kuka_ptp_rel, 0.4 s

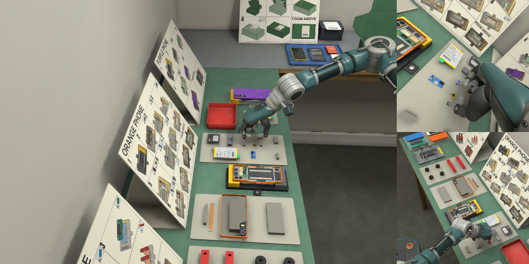R joints 114 66 -121 109 76 -44 33, 559 -234 29, 2 1 -100, 95 30 2, 10, tips 18 28 107, 18 63 108, 7 44 74, -10 40 66, -22 39 59. Torso joints 557. Base. Camera 379 825 833, 27 -76 -59, -94 -33 -2

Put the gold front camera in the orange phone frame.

PTP_REL {A1 -2.55, A2 -0.22, A3 1.60, A4 -7.26, A5 23.65, A6 2.56, A7 -40.71}
GRIP(7.8)
SET_thumb({thumb_x -0.2, thumb_y 0.3, thumb_z 0.8})
SET_index({index_x -0.4, index_y 0.9, index_z 1.1})
SET_middle({middle_x -1.0, middle_y 0.0, middle_z -0.1})
SET_ring({ring_x 0.1, ring_y 0.5, ring_z 1.7})
